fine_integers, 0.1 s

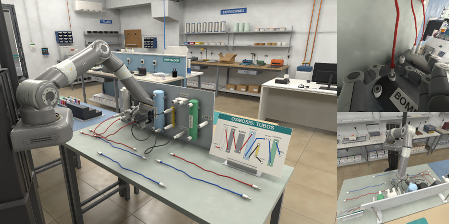R 545 472 110, -9 76 -64, -34 58 74, 6, tips 0 -17 158, 30 93 177, 0 13 160, -30 104 173. Base. Camera 232 -1011 670, 33 89 -31, 94 -35 -1
54485,47206,10989,-5383,27397,12965,640,0,-1680,15810,3034,9289,17724,0,1290,16043,-3034,10404,17284,0,0,0

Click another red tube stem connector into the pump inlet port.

54851,47437,11028,-5370,27383,12958,0,0,-563,15110,3034,9276,17743,0,-505,14938,-3034,10671,17125,-5,0,1
